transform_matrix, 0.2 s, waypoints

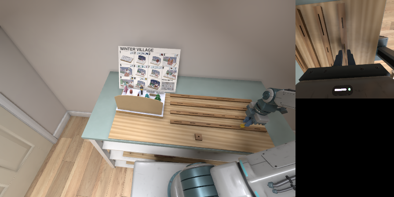R 411 -379 874, 0 0 -100, -100 5 0, 14. Base. Camera 0 154 1543, 64 3 -77, 5 -100 0
matrix: -0.052 -0.999 -0.002 0.411 -0.999 0.052 0.003 -0.379 -0.002 0.002 -1.000 0.874; gripper: 0.014
base: 0.000 0.000 0.000

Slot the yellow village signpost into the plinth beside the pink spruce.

matrix: -0.053 -0.999 -0.002 0.411 -0.999 0.053 0.003 -0.379 -0.003 0.002 -1.000 0.859
